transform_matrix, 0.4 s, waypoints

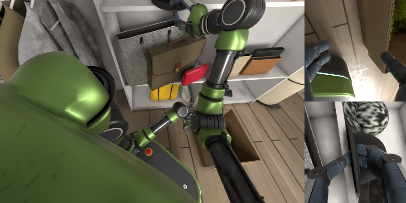R 532 322 866, 22 97 14, -3 -14 99, 0, tips 0 -8 144, 12 8 147, -12 8 146. L 443 -14 295, 1 -33 -94, 48 -83 30, 85, tips 0 52 145, 12 -50 147, -12 -50 147. Camera 85 47 1016, 41 35 -84, 65 -76 0
right matrix: -0.975 -0.032 0.220 0.532 0.222 -0.136 0.965 0.322 -0.001 0.990 0.140 0.866; gripper: 0.000; thumb: 0.000 -0.008 0.144; index: 0.012 0.008 0.147; middle: -0.012 0.008 0.146
left matrix: 0.879 0.477 0.009 0.443 0.452 -0.827 -0.335 -0.014 -0.152 0.298 -0.942 0.295; gripper: 0.085; thumb: 0.000 0.052 0.145; index: 0.012 -0.050 0.147; middle: -0.012 -0.050 0.147

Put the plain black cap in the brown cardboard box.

right matrix: -0.980 -0.063 0.188 0.511 0.196 -0.151 0.969 0.295 -0.032 0.987 0.160 0.874; thumb: 0.000 0.013 0.132; index: 0.012 -0.009 0.138; middle: -0.012 -0.009 0.137
left matrix: 0.879 0.477 0.009 0.443 0.453 -0.827 -0.333 -0.015 -0.151 0.297 -0.943 0.295
